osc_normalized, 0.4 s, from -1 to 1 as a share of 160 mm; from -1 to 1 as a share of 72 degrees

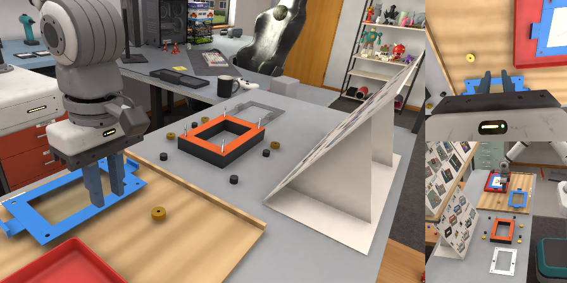R 585 -22 92, 1 -1 -100, -9 -100 0, 24. Base. Camera 881 -238 369, -44 77 -47, 85 52 6

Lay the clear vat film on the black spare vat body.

[-0.318, 0.463, 0.001, 0.002, 0.005, -0.001, 0.57, 0.000, 0.000, 0.000]
